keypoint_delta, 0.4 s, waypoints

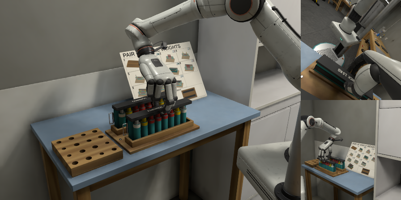R 34 430 981, -5 100 -4, 56 -1 -83, 32, tips 21 37 176, 34 91 178, 9 91 177, -14 61 80, -31 59 72. Base. Camera 1357, -1 38 93, 100 1 0

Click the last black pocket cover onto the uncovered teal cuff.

R500497501509500487492499512t503533490i497483495m499484494r500500500l501500500 B500500500
